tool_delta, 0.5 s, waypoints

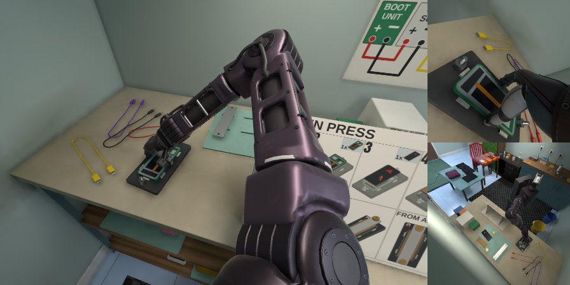R -178 485 422, 5 99 15, -91 -1 42, 68, tips 12 -1 105, 20 80 106, 5 80 106, -8 36 47, -18 35 43. Base. Head -53 44. Camera 1364, 0 70 72, 100 0 0

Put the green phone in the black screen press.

R500500499500500500509t501494500i500503499m500504500r500500503l500499503 B500500500
